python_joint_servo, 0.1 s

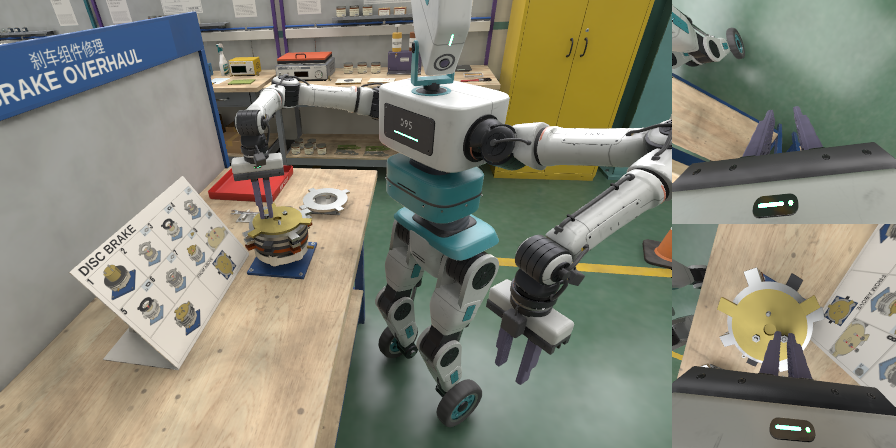R joints 103 28 -98 83 -79 90 -16, 521 -142 161, 0 0 -100, 94 -35 0, 12. L joints 25 109 -46 112 100 -67 8, 299 521 68, -1 1 -100, 0 100 1, 36. Torso joints 395. Base. Camera 792 773 707, -40 -74 -54, -86 50 -6
right.servo_j([1.793, 0.495, -1.712, 1.442, -1.375, 1.564, -0.282])
right.gripper.move(0.012)
left.servo_j([0.443, 1.903, -0.801, 1.948, 1.740, -1.166, 0.143])
left.gripper.move(0.036)
torso.move(0.395)
base.move(0.000, 0.000, 0.000)

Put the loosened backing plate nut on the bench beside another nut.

right.servo_j([1.791, 0.496, -1.711, 1.442, -1.375, 1.563, -0.788])
right.gripper.move(0.000)
left.servo_j([0.442, 1.902, -0.802, 1.947, 1.739, -1.165, 0.144])
